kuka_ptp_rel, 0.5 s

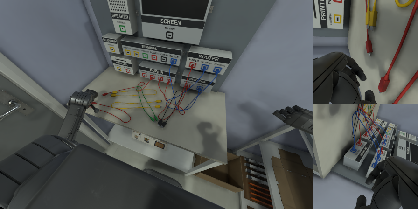R joints -18 66 26 118 99 -40 -103, 502 -360 1056, 90 -8 -42, 9 100 0, 13, tips 15 22 90, 15 57 91, 6 36 62, -8 34 55, -18 33 50. L joints -18 33 32 115 10 -67 -18, 380 569 886, -5 64 -76, -100 -8 0, 11, tips 15 -23 90, 15 -56 91, 5 -36 62, -8 -33 56, -18 -33 50. Torso joints 731. Base. Head 21 52. Camera 122 26 1394, 58 22 -79, 35 -94 0

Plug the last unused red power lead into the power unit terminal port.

R: GRIP(13.2)
L: PTP_REL {A1 0.23, A2 -0.03, A3 -0.17, A4 -0.25, A5 -0.12, A6 0.09, A7 -0.03}
L: GRIP(10.8)
